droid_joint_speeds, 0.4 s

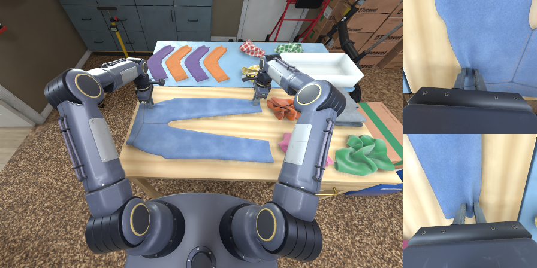R joints 9 61 13 47 -33 74 -83, 654 -263 815, 1 0 -100, 100 0 1, 20. L joints 10 53 8 62 -29 66 -84, 613 284 815, 0 0 -100, -100 0 0, 19. Torso joints 438. Base. Camera 43 2 1438, 54 2 -84, 3 -100 0

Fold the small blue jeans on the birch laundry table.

[0.01, -0.03, 0.00, 0.07, 0.00, -0.02, 0.02, 0.91, 0.01, -0.03, 0.00, 0.05, 0.00, -0.02, 0.00, 0.91, 0.000, 0.000, 0.000, 0.000]
